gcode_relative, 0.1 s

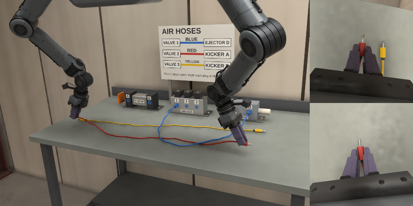R 216 -351 907, -1 -45 -89, -100 1 0, 14. L 203 491 907, -1 45 -89, 100 2 0, 14. Base. Camera -869 -630 1420, 82 49 -30, 50 -87 -6

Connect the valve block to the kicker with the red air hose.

T1 G91 G1 X0.3 Y4.0 Z8.3 A0.0 B0.0 C0.0 S0.5
T2 G91 G1 X-0.1 Y-3.8 Z8.0 A0.0 B0.0 C0.0 S0.5
